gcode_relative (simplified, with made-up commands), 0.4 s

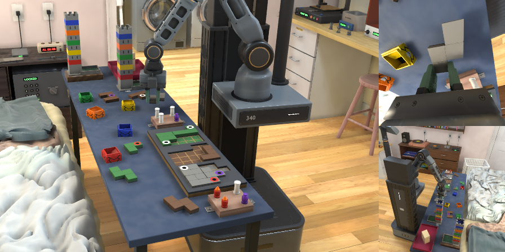R 2 -375 57, 0 -1 -100, 26 97 -1, 26. Base. Camera 1620 -698 707, -87 25 -42, 26 96 3

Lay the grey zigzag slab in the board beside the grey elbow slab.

G91 G1 X88.3 Y21.8 Z30.0 A0.1 B0.0 C19.5 S15.9
